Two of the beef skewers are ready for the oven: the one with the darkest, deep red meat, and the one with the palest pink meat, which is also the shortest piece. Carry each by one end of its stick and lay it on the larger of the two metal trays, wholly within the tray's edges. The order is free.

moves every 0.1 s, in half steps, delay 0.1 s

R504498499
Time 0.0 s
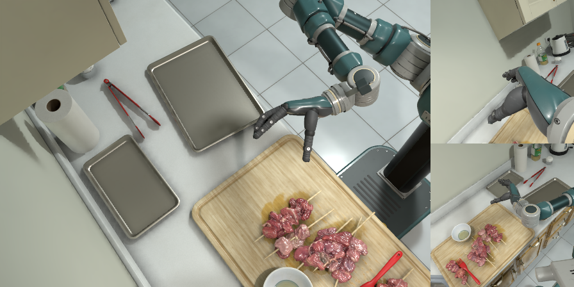C566 R517716341453533418412479542096t515488623i521606624m504606625r487607622l472604602e538719446

Rm500498500
Ri498500500m500481499r500489501l500498501
Ri496500500m500456485r500458494l502476507
Ri495500500m502445462r502437467l506446496
Rm502460457r503450448l507440468
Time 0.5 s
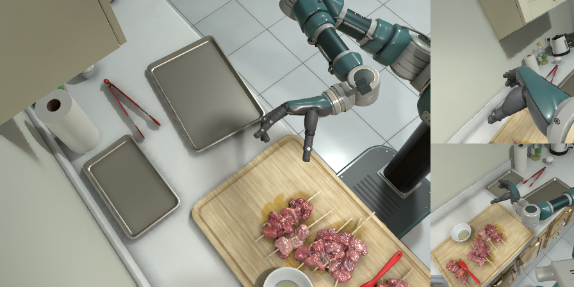C566 R517716341453533418412480542085t515488623i518605624m504571617r487576620l473588608e538719446

Ri498500500m502483470l505463455
Rl501489465
Rm500499494l500500486
Ri500499500m500500495r500501495l500501494
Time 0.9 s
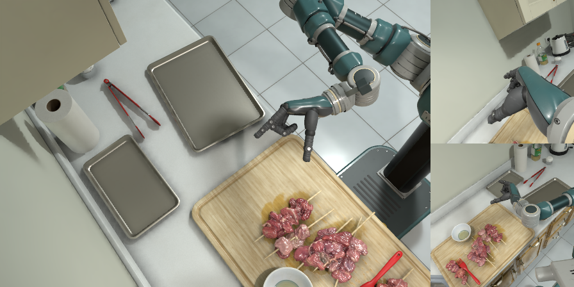C566 R517716341453533418412480542071t515488623i515605624m506543579r490539571l478538564e538719446

R504502499499502491500t500506501i500494501
R506504498495506476500t500511501i500489501
R509506499490512463500t500512501i500486498
R510508497488516452500t500511499i500486492
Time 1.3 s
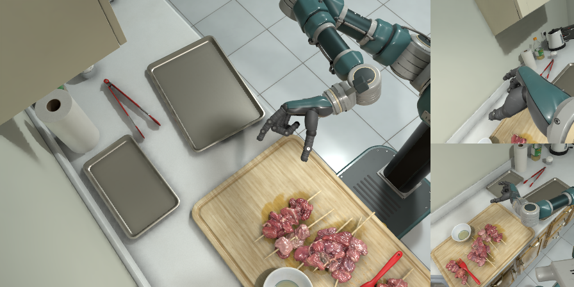C566 R517717341455536419411491546058t515496624i515596625m506543574r490540566l479539560e538718445

R510510497486518446500t500511493i500486485
R512512499486518443500t500513485i500489486
R512514499486518446500t500510484i501490491
R512514499484520447500t501509489i502490497e498492484
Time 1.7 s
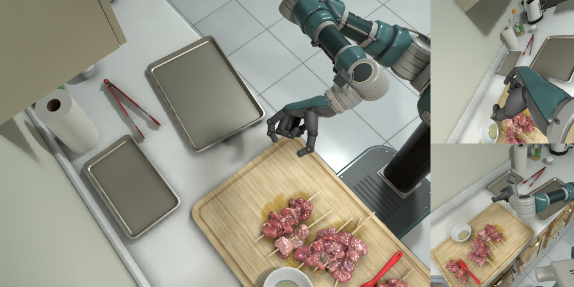C566 R519720341460546420422530556033t516513614i516577609m506543574r490540566l479539560e537715439

R510514497484522447500t501511495i501491499
R513514498484522447500t501510499
R512516496485524449500t501510500i500495500
R510516497485526449500t500502499i501495498m500500499r500500499l500500499
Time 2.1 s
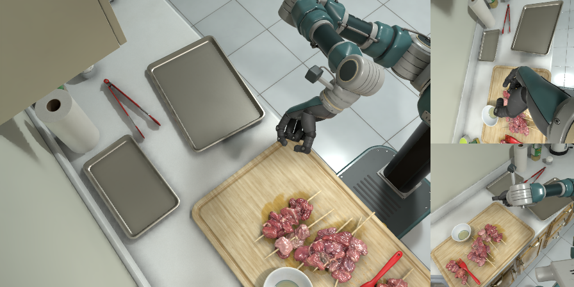C566 R521723341466551421451562561016t517524607i517567608m506543574r490540566l479539560e537714435

R513518498484526450500t500495499i500498500m500501500r500500499l501500500
R515520497485528452500t500499500m500500501r499500500
R515520497485528452500t501503500m500500501r500500501
R515522494485530452500t500504500
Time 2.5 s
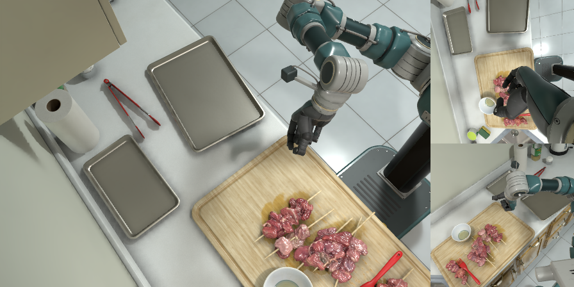C566 R523727340469554422490580559014t517525606i518565608m506543574r490540566l479539560e535716433

R514522495486532453500t500503499i500498499
R516524496488532452500t501509497i502490496m500500498r500500498l500500498e496514505
R518526494489534454500t500501500i500500501m500501500r500500499l499500500
R518528494490534455500t500504499i500497499m500500499r500500499l500500499
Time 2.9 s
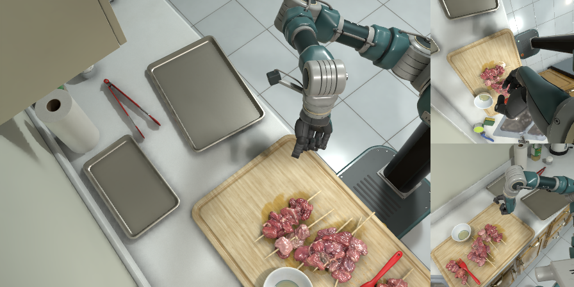C566 R526733340470558424533581549004t518532605i519559606m506543573r490540565l479539559e534719432

R517530493492536454500t500497502i499505502m500500501r500500501l500500501
R517530490492538454500
R519532489496538456500
R519536489499538457500
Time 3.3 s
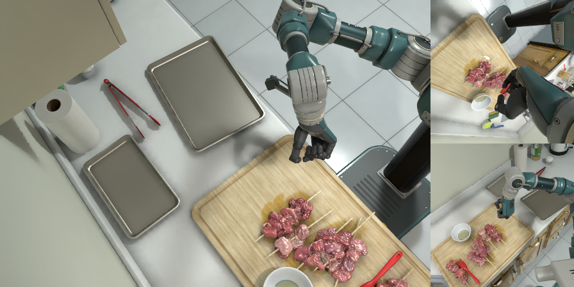C566 R529740338470564429569566530008t518530606i518564608m506543574r490540566l479539560e533723433

R521538488499540457500
R521540488499540457500
R520540486501540457500
R520542483504540458500
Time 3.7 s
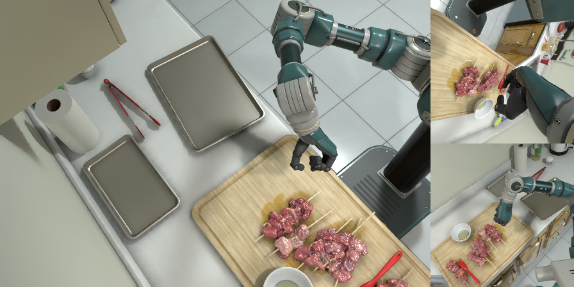C566 R533748336472573438592540506009t518530607i518564608m506543574r490540566l478539560e532728435

R519542482506540457500
R517542483506538457500e499518508
R516542484506538457500
R516542484507538455500
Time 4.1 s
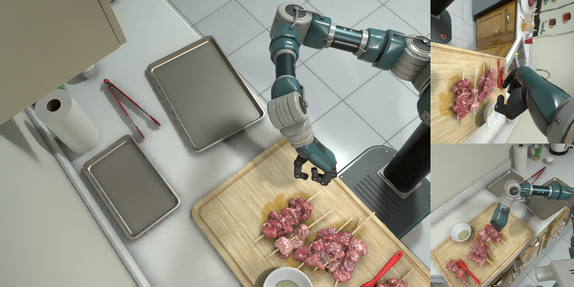C566 R537758333481584449597509479009t518530607i518564608m506543574r490540566l478539560e531733436

R516542484506536454500
R513540483506534454500
R511538485505532452500
R510536483505532452500
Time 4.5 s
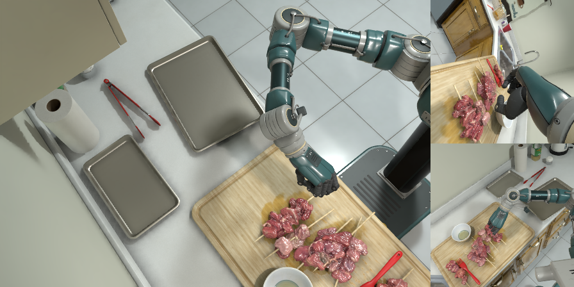C566 R540767330499590457586479453009t518530607i518564608m506543574r490540566l478539560e530738437

R508534484504530450500
R508532487504528450500
R506528488503524456500
R506522491502518464500
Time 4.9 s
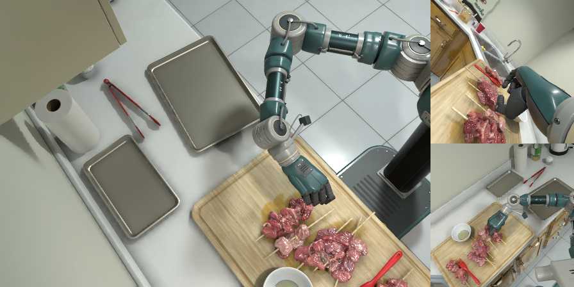C566 R542775327522588459561454435009t518530607i518564608m506543574r490540566l478539560e530745438

R504514495499512478500
R503504498499506491500
hold
R504498499
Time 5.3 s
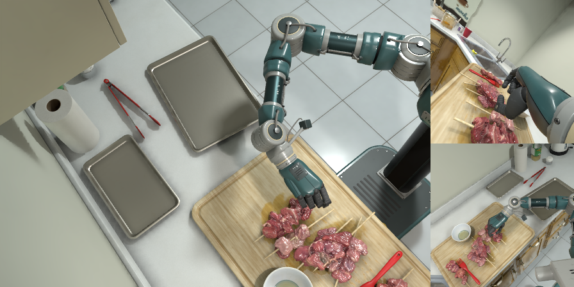C566 R542777326531585457549447431009t518530607i518564608m506543574r490540566l479539560e530749440

hold
hold
hold
R507498500
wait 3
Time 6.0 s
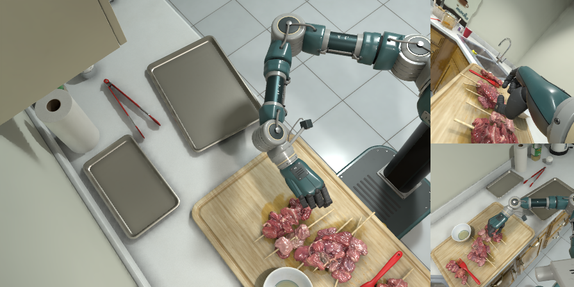C566 R543777326531585457549447431009t518530607i518564608m506543574r490540566l478539560e530749440

R503516508
R501534519
R500556527
R499570530
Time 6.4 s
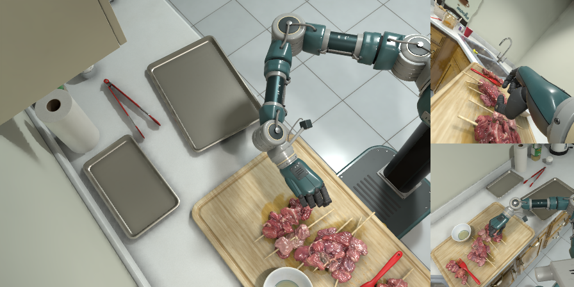C566 R543780328531585457550447431009t518530607i518564608m506543574r490540566l478539560e531751441

R500578527
R499574523
R500558514
R503536508
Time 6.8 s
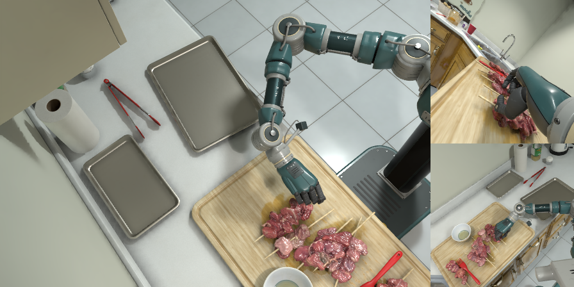C566 R542796334531585457549447431009t518530607i518564608m506543574r490540566l479539560e533757446

R504516502
R503506500
hold
hold
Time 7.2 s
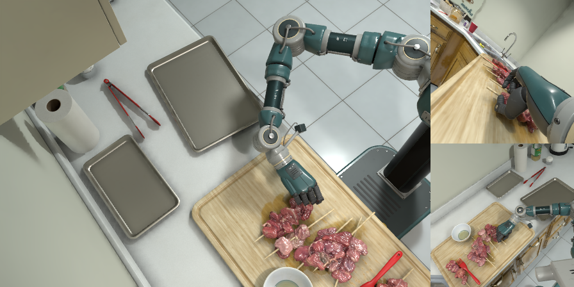C566 R542801335531585457550447431009t518530607i518564608m506543574r490540566l478539560e533759446

R504504495503500498500
R504512492505500497500
R504514492506498498500
R504510495
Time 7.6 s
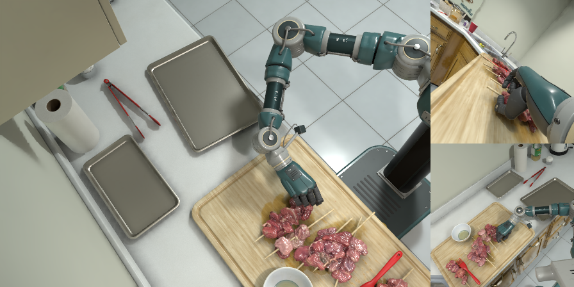C566 R542802334532585458549447430009t518530607i518564608m506543574r490540566l478539560e533759445

R503504498502500499500
hold
hold
Rt500503500i500497500
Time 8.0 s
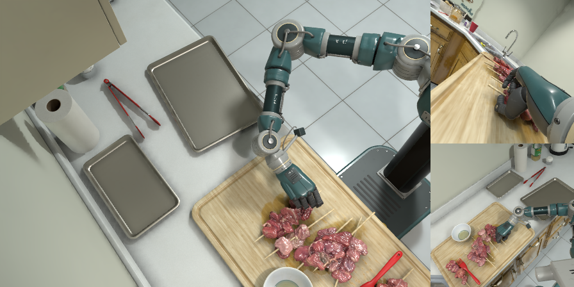C566 R542804333533585460549448430009t518530607i518564608m506543574r490540566l478539560e532760444

Rt500505500i501495500
Ri501495500
Ri501495500
Ri500495500
Rt500502500i500495500
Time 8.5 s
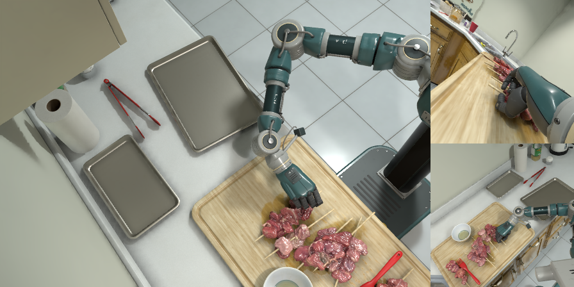C566 R542804333533585460549448430002t518534607i519559608m506543574r490540566l478539560e532760444

Rt500502500i500495500
Rt500499500i500497500
Rt500504497i501495497m500500499r500500499l500500499
Rt502513492i503488491m500500497r500500497l501500497
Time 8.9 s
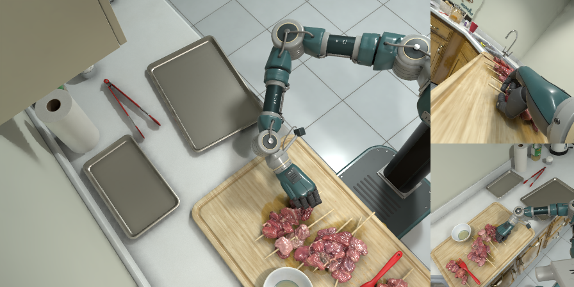C566 R542804333533585460549448430000t518535607i519554608m506543574r490540566l478539560e532760444

Rt503521486i505482485m500500497
Rt503520486i504482485m500500497r500500497l501501497
Rt503521487i505481486m500500497r500500497l501500497
Rt502518489i504483488m500500497r500500497l500500498
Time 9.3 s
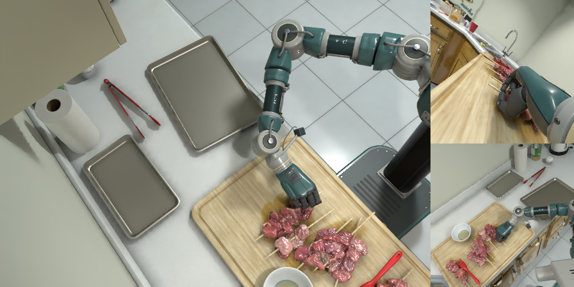C566 R542804333533585460549448430000t518538605i519552607m506543571r490540563l479539557e532760444

Rt502515492i503485490m500500497r500500497l500500498
Rt502512493i503488491m500500497r500501498
Rt501510495i502490494m500501498l500501499
Rt500507497i501493496m500501500r499502500
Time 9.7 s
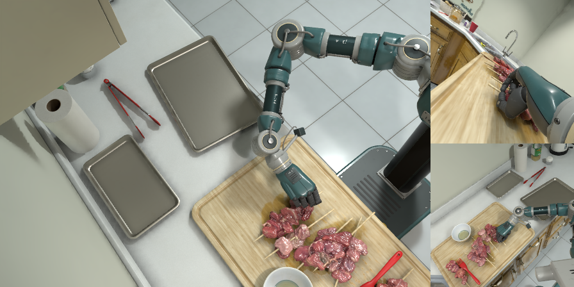C566 R542804333533585460549448430000t518538606i519552608m506543567r491540560l479540554e532760444

Rt500503498i501496497m500500502l500500501
Rt500502499i501497498m500500503r500500502l500500502
Rm500500503
R503496498t500503499r500499502l501500502
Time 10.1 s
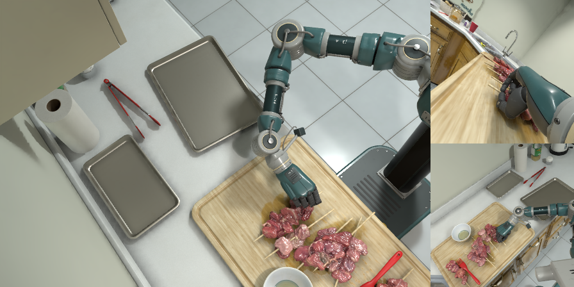C566 R542804333533585460549448430000t518537606i519552608m506544568r490541560l478540554e532760444

R502490499501500494500t500505498i500495497
R502478499502500486500t501506498
R499464498503502476500t501507497i501494497
R499450498505502469500t501508496i501493496e496492491
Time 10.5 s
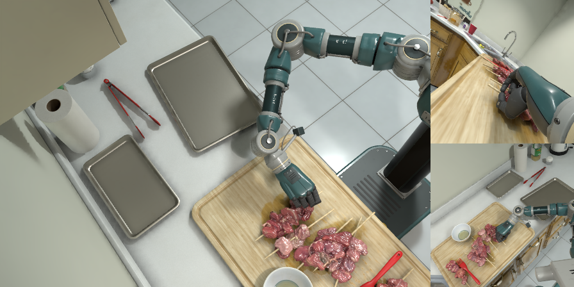C566 R542802333537584461546446429000t517537606i519552608m507544569r490540562l479540556e532760443

R499444498506502464500e495488489
R498440497505504462500t501509495i502492495r500501499l500500499
R496442498508506463500
R496440498508506463500t501510495i502491494m500500499
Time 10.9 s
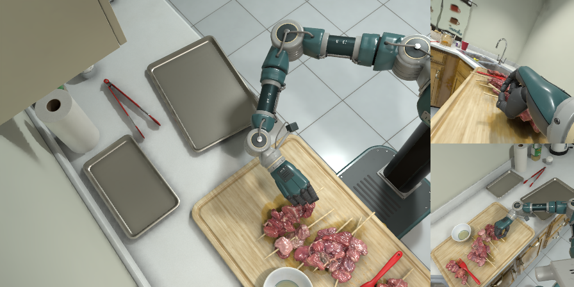C566 R542790333557574463530439426000t518537607i519552608m507544569r490541562l479540556e531758442

R497440495508508463500
R497442495508508463500t501512494i502490493r500500499
R495442496509510464500
R495444496509510464500t501513492i502489492m500500499l500500499
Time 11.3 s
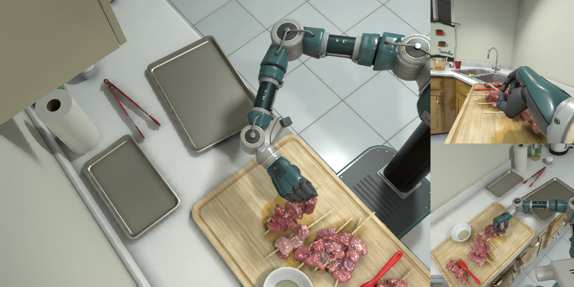C566 R541777332573558463509439421000t518537607i519552608m507544569r490541561l479540555e531756441

R495444496509510464500
R494446495510512466500i502488491
R494446495511512467500t502514491i503487491m500500499r500500499
R493444497511512467500
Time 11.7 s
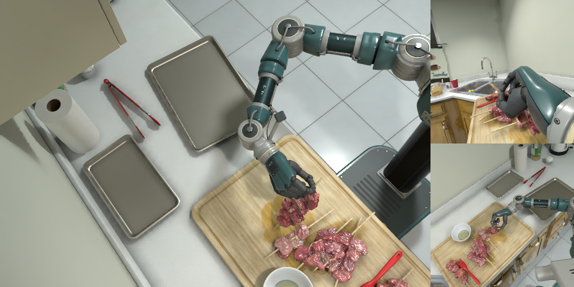C566 R540765331583540461487446417000t518537607i519552608m507544568r490541560l478540555e532755443

R492440503511514467500t502516490i503486491r500501499l501501499
R493440507511514470500
R496452508508510480500t501517489i503486490m500500499
R499468506506504488500t502518488i504485489
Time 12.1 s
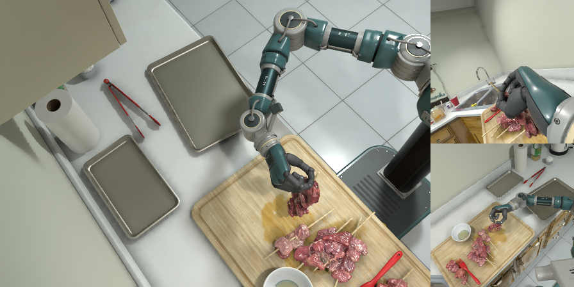C566 R537752331586523455467459415000t518537607i519551608m507544567r490542559l479541554e533751448

R501484502
Rt502519487i504484488m500500499r499500499l500500499
hold
R503498500498502501500t502520486i504483487
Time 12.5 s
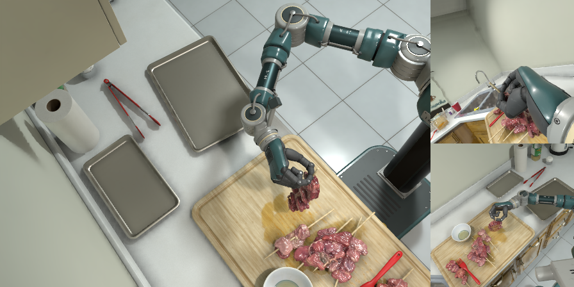C566 R537748332587520454463463415000t518537607i519551608m507544566r490542559l479541553e534750449

hold
Rt502521485i504482486m500500499r500501499
hold
Rt503522484i505482485l500500499
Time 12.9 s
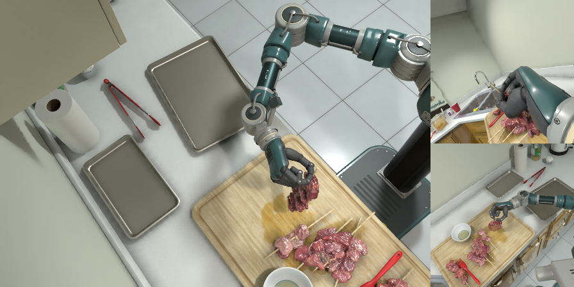C566 R537748332586520453462462415000t518537607i519551608m507544565r490542558l478541553e534750449

hold
Rt503523482i505481484m500501499r500500499
hold
Rt503523482i505480483
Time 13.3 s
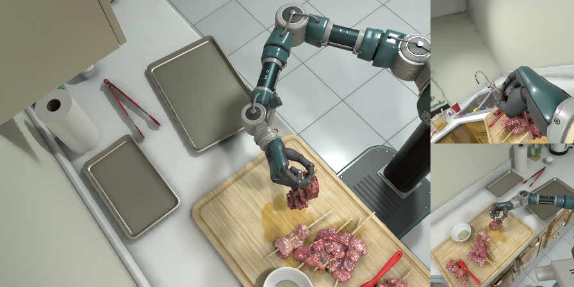C566 R537748332586520453462462415000t518537607i519551608m507544564r490543557l478541552e534750449

hold
hold
hold
R497498510500504500500
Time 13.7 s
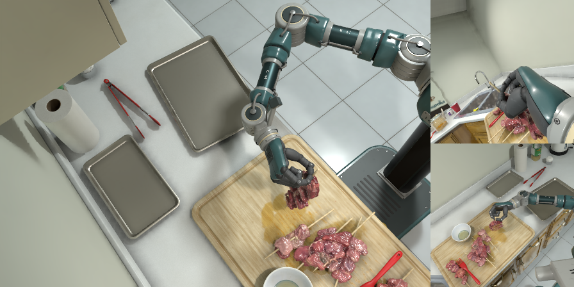C566 R537748332586520453462462415000t518538607i519551608m507545564r490542557l478541552e534750449

R489498523500508500500
R474496543501516502500
R461496562501526502500
R449496581501532502500
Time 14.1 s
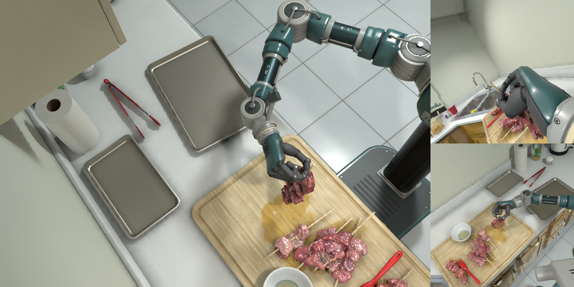C566 R533748336583520448457463418000t518538607i519551608m507545564r490542557l478541552e536750455

R442498588501536502500
R439498590503538500500
R439498590503538500500
R439498590503538500500
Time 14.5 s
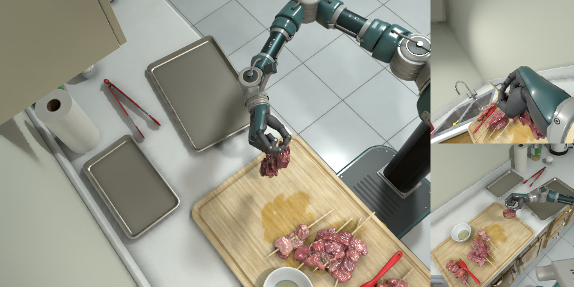C566 R520748354567521428437464431000t518538607i519551608m507545564r490542557l478541552e548749472

R441498589501538502500
R440500588501536502500
R440500588503536500500t503524482i505479482m500500499r500501499l500501499
R438500589503538500500e545500532
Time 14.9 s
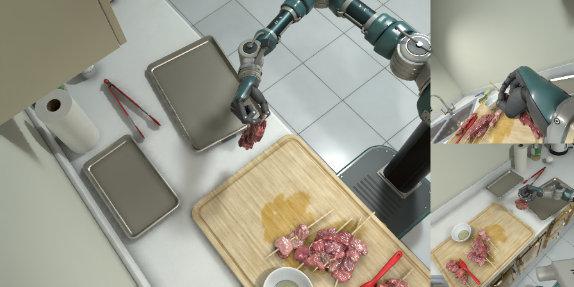C566 R505748373544522413421464451000t518538607i519551608m507545564r490542557l478541552e560749483

R440500588503538500500e540502528
R439502586503536500500e534502523
R437502584502536499500e527500517
R437504584502536499500e524500513
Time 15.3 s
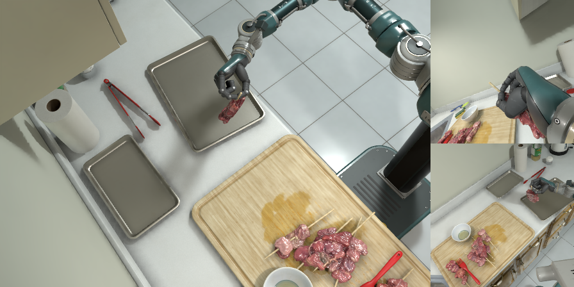C566 R490749391519524405410465473000t518538607i519551608m507545563r490543556l478542551e569749489

R436506583502536499500e520500510
R435506581502536499500e510502507
R435506581502536499500t502522484e508502504
R435506581503536500500t502519486i505482485e501502502
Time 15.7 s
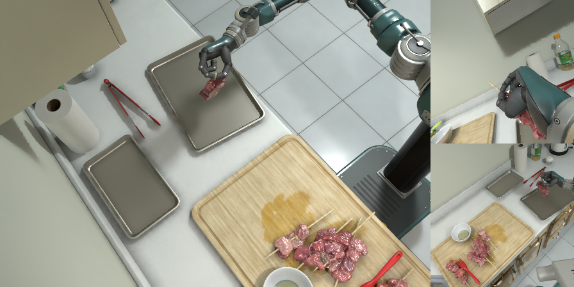C566 R475751409494525403406466497000t518539606i519552609m507545563r490543556l478542551e573749491

R434508579503536500500t501516489i504484488m500500501r500500501l501500501e496504498
R433512575502536499500t501514491i503486490m500499502r500499501l501499501e488506494
R434516572503538500500t500511493i502489492r500499502l501499502
R433524565507538500500t500508495i502492494m500499503r500499502l501499502
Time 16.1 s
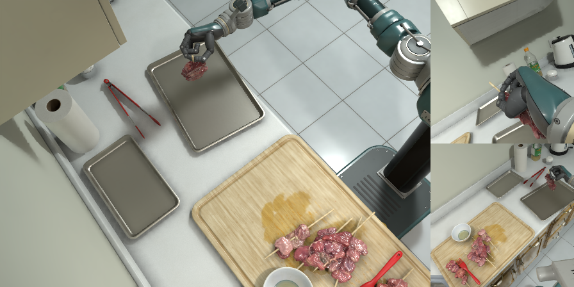C566 R458753426469526409408467521000t518538607i519552609m507545564r490543557l478542552e573749491

R439532549513534501500t499505497i501495496m500500503r500499503l501499502
R467546499522518504500t499504498i500496497m500500504r500499503l500499503
R499552451531500505500
R517550431536492506500
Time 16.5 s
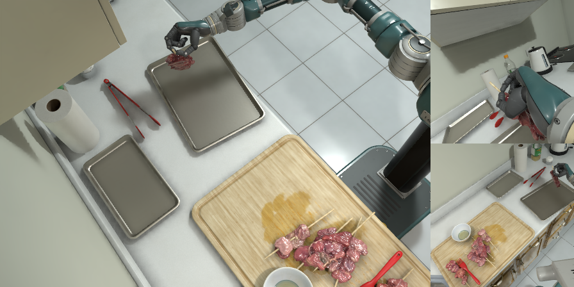C566 R445762436450534420415463537000t518538607i519552608m507544567r490541560l479540554e568752488

R518546436536492506500m499500502r500500502l501500501
R516546444538492505500
R514548451538492505500t500506497i501495497r500500501
R513548453538492505500t500507496i501494496
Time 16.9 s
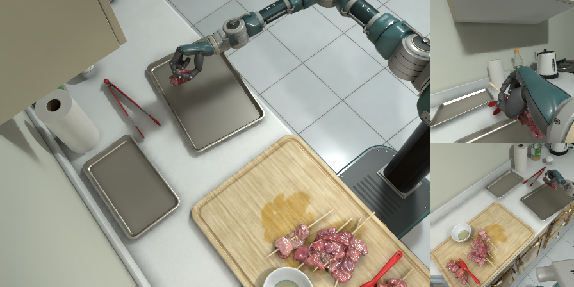C566 R448773422453552429415451521000t518537607i519552608m506544570r490541562l479540556e565753486

R512546455537494503500
R514552458538494502500t500508495i501492495m500500499r500500499
R514552461538494502500
R510554466538496502500
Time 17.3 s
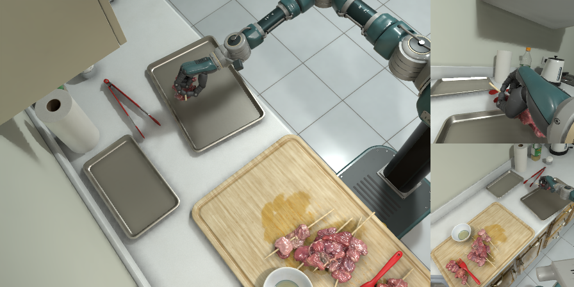C566 R451785414454569443416446502000t518538607i520552608m506544570r490541562l479540556e561751484

R509556469538496502500t499505498i497495497
R507556473538496502500
R508552477536498502500
R508546480531498502500t503506496i501494496m500500501
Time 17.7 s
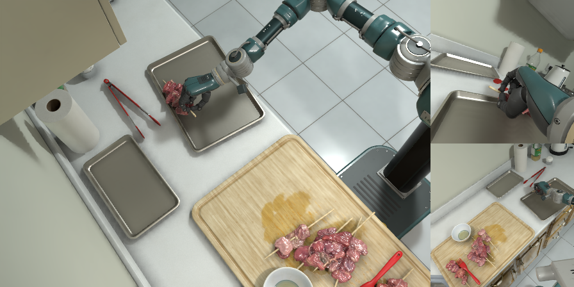C566 R452797408455581463417446484000t516537607i519552609m506544569r490541562l479540556e556751480

R507536485526498501500
R506524491517500500500t503508496i502493495
R505514494510500500500
R505506497t502509496i501492495m500500499
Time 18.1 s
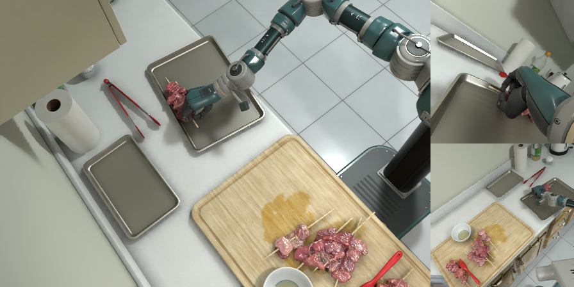C566 R453806406454586478418450473000t517537606i520551609m506543570r490541562l479540556e552751476

R503500498
Rt502510495i500491494r500500499l500500499
hold
Rt503511494i503489492m500500499
hold
